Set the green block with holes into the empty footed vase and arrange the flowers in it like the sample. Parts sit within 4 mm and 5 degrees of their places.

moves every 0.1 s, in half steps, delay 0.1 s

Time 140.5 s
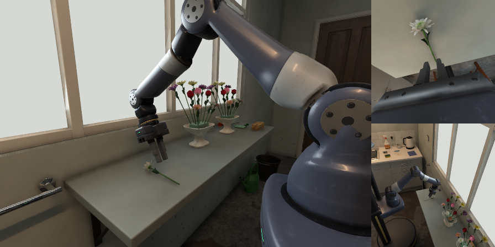C512 R480564396532591475560500580020e513456371

R506542496
R507544494
R509538495
R506530496500502500497
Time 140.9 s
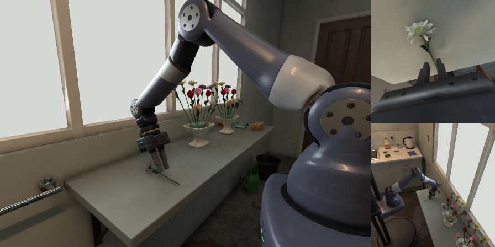C512 R481573395532591475560500580020e511460372

R505522498
R505516498502500501497
R503508497
R501502498500500500497
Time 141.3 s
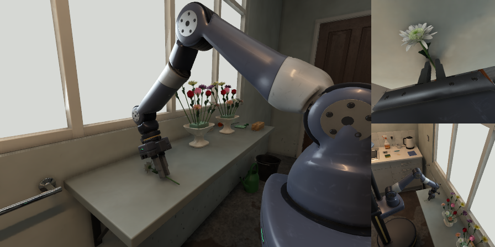C512 R482578394532591476561500580014e509463374

hold
R502498501500500500497
hold
R502498501500500500497
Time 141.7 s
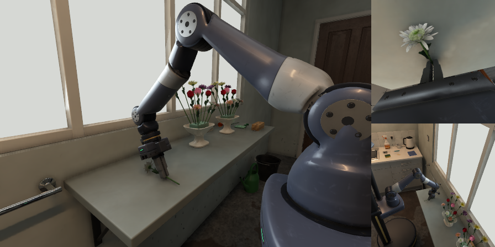C512 R482578394533591475561500580005e509463374

hold
hold
hold
hold
R503482499506500507507
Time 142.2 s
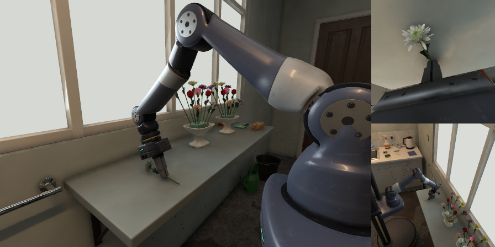C512 R482578395533591475561500580002e509463374

R504466500510498513500
R511448505516498519500
R516440513521498524500
R528442527523498527500
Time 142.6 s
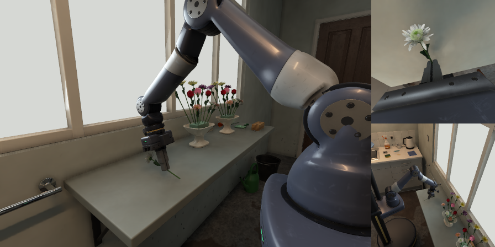C512 R483569396522596485560499580003e515454370

R538450539523498527500
R550458553523498527500
R555466561523498527500
R557466567525498528500
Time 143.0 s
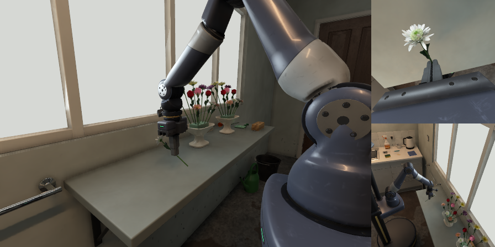C512 R492559405502600502559497581003e530440365

R556466569525498528500
R553466565523498527500
R551468564522498524500
R543472559519498521500
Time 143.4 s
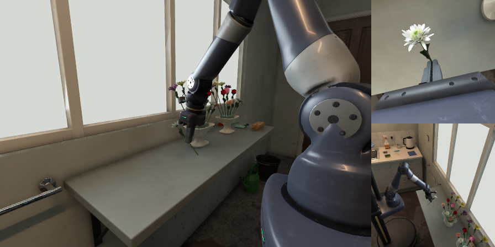C512 R504552420481596520559495581003e545432363

R537474552518498520500
R530478543515500517500
R527480539514500514500
R522482537514498514500
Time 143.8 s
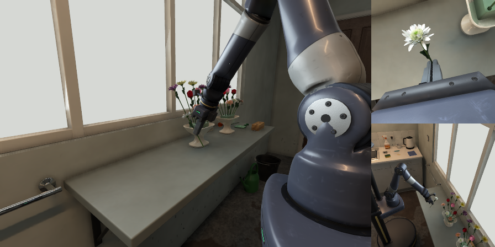C512 R512547431467589532559493580003e553430363

R520482534512498513500
R520482534512498513500
R522482535512498513500
R523480538512500513500
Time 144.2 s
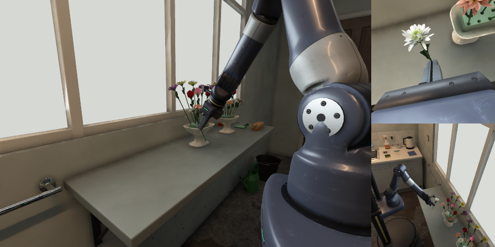C512 R517543439458582539559492580003e558430365

R522478541513500516500
R524476551517498518500
R527472561519498521500
R532466569521498524500
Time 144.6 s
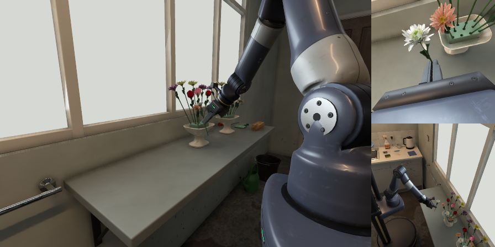C512 R522538450448572547560491580003e562431368

R535460577523498527500
R531462582525498528500
R521466580523498527500
R496476572521500524500
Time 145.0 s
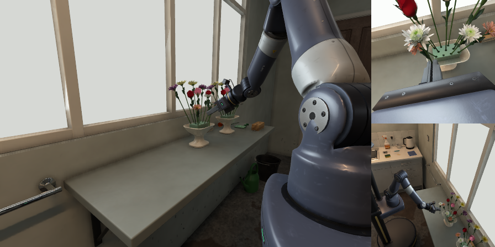C512 R529530467435551557560489579003e568436377

R477486562518500518500
R471496540513500512500
R476500522506500507500
R486500507
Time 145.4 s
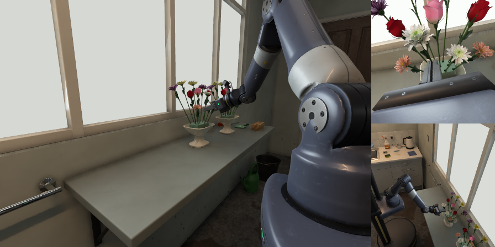C512 R525528479430536561561487578003e569443387

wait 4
R499498497
hold
hold
R499500497
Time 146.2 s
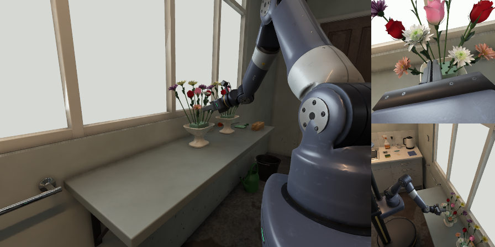C512 R524528479429535561561488578003e568444388

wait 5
R497508501
R494516504502500501500
R494520504
R497520503
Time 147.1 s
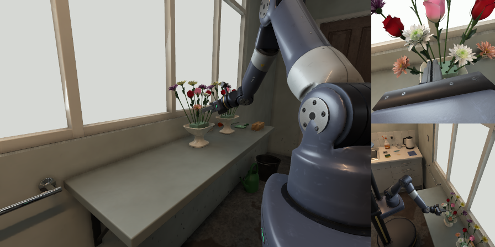C512 R523530480429535561561487578003e567445389

R497520501
R497522503
R498524504
R498526504502500501500
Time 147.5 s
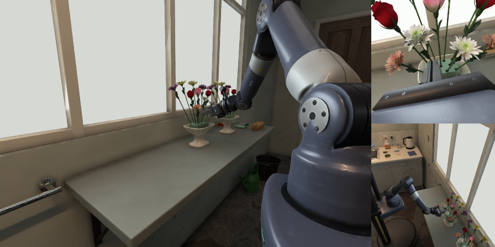C512 R522535481429535562562487578003e567448392

R499522502504500502500
R499516502504500502500
R500508500
hold
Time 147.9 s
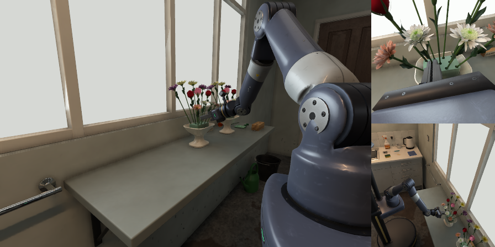C512 R522539482429533562562486578003e567452396

hold
R501498498500500500517
hold
hold
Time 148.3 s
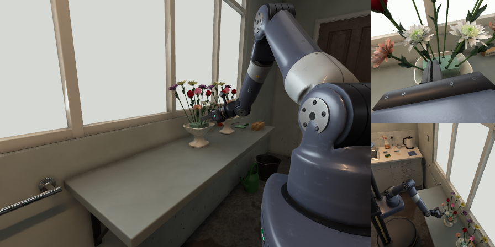C512 R522540482429533562562487578007e567452396

hold
hold
hold
R515494485
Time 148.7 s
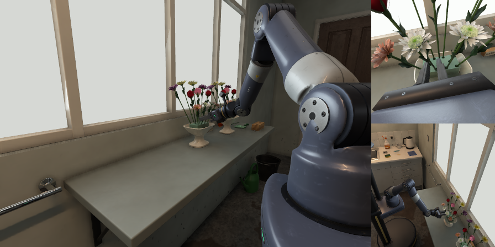C512 R522540482429533562562487578020e567452396

R535488469
R553480455502498501500
R560472449502498501520
R563464448500500500500
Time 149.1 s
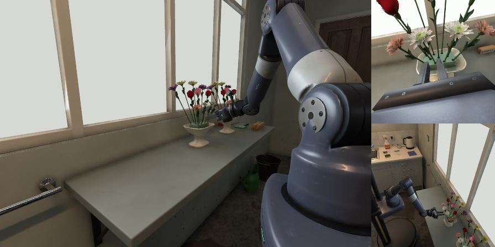C512 R531537475428532562561486578020e571449393

R560458449
R555458456
R549460460
R536470470
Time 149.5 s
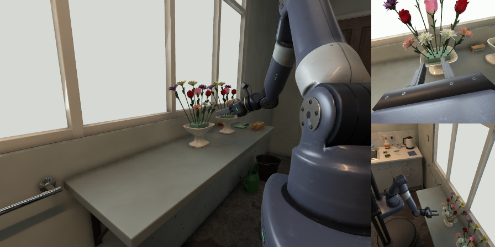C512 R544528464429533562561486578040e578440383

R523480481
R510490491
hold
hold
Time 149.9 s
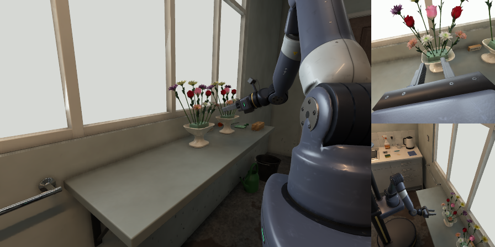C512 R548525461429533562561486578040e581436377

hold
hold
hold
hold
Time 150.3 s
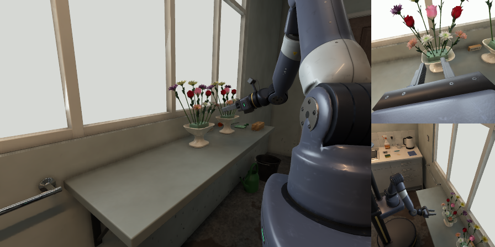C512 R548525461429533562561486578040e581436377

hold
hold
hold
hold
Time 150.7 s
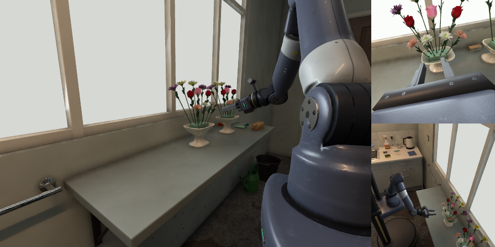C512 R548525461429533562561486578040e581436377

done
